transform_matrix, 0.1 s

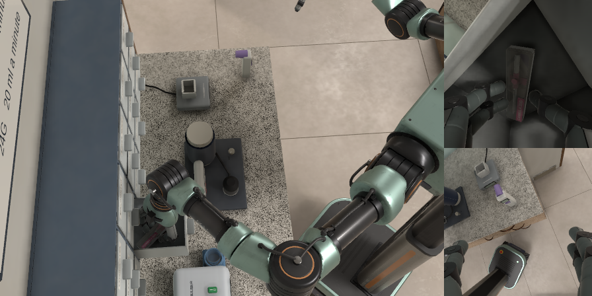R 652 -252 1207, 16 40 -90, 43 -85 -30, 126, tips 0 -75 146, 12 74 147, -12 74 147. L 432 636 1292, 3 29 -96, -100 0 -4, 27, tips 0 23 145, 12 -24 147, -12 -19 145. Camera 70 791 2542, 28 -31 -91, -75 -66 -1
right matrix: 0.887 0.433 0.157 0.652 0.342 -0.848 0.404 -0.252 0.308 -0.305 -0.901 1.207; gripper: 0.126; thumb: 0.000 -0.075 0.146; index: 0.012 0.074 0.147; middle: -0.012 0.074 0.147
left matrix: 0.014 -0.999 0.034 0.432 -0.957 -0.004 0.289 0.636 -0.288 -0.036 -0.957 1.292; gripper: 0.027; thumb: 0.000 0.023 0.145; index: 0.012 -0.024 0.147; middle: -0.012 -0.019 0.145

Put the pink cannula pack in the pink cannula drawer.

right matrix: 0.887 0.433 0.158 0.652 0.342 -0.848 0.405 -0.252 0.310 -0.305 -0.901 1.207
left matrix: 0.013 -0.999 0.032 0.432 -0.958 -0.003 0.287 0.636 -0.287 -0.034 -0.957 1.292; gripper: 0.032; thumb: 0.000 0.024 0.145; index: 0.012 -0.025 0.147; middle: -0.012 -0.023 0.146
